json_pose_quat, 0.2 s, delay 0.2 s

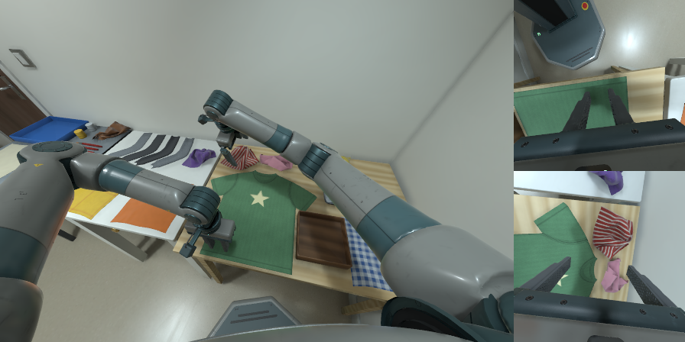R 713 0 185, 33 -19 -93, 83 -41 38, 128. L 362 95 62, 0 0 -100, 31 95 0, 40. Base. Camera 136 -8 662, 68 -8 -73, -11 -99 0
{"right": {"position": [0.713, 0.000, 0.185], "rotation": [0.168, 0.836, 0.514, 0.093], "gripper": 0.128}, "left": {"position": [0.362, 0.095, 0.062], "rotation": [0.001, 0.156, 0.988, 0.000], "gripper": 0.040}, "base": [0.000, 0.000, 0.000]}

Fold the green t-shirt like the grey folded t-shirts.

{"right": {"position": [0.695, -0.076, 0.133], "rotation": [0.195, 0.732, 0.647, -0.089]}, "left": {"position": [0.361, 0.095, 0.062], "rotation": [0.001, 0.156, 0.988, 0.001]}}
